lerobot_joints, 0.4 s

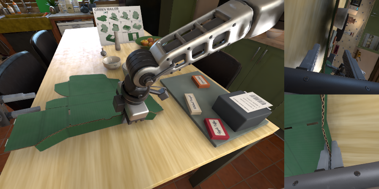R joints 117 27 -118 123 -88 50 -7, 368 -27 73, 18 25 -95, -96 -16 -22, 2. L joints 66 70 -83 81 -11 57 -10, 504 272 92, 34 -91 -23, 11 -20 97, 50. Torso joints 443. Base. Head -15 42. Camera 120 -21 398, 72 -19 -67, -26 -97 0
{"right_j1.pos": 117.5, "right_j2.pos": 27.0, "right_j3.pos": -118.3, "right_j4.pos": 122.8, "right_j5.pos": -88.2, "right_j6.pos": 50.2, "right_j7.pos": -7.4, "right_grip.pos": 2, "left_j1.pos": 65.9, "left_j2.pos": 70.1, "left_j3.pos": -82.8, "left_j4.pos": 80.9, "left_j5.pos": -10.9, "left_j6.pos": 56.6, "left_j7.pos": -9.6, "left_grip.pos": 45, "t1.pos": 442.9, "forward.pos": 0.0, "left.pos": 0.0, "turn_left.pos": 0.0, "pan.pos": -15.0, "tilt.pos": 42.1}

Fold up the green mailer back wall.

{"right_j1.pos": 117.3, "right_j2.pos": 27.1, "right_j3.pos": -118.4, "right_j4.pos": 122.9, "right_j5.pos": -88.4, "right_j6.pos": 50.0, "right_j7.pos": -7.3, "right_grip.pos": 0, "left_j1.pos": 69.5, "left_j2.pos": 52.7, "left_j3.pos": -87.0, "left_j4.pos": 66.5, "left_j5.pos": -13.2, "left_j6.pos": 67.7, "left_j7.pos": -8.6, "left_grip.pos": 37, "t1.pos": 443.7, "forward.pos": 0.1, "left.pos": 0.0, "turn_left.pos": 0.0, "pan.pos": -15.0, "tilt.pos": 42.1}
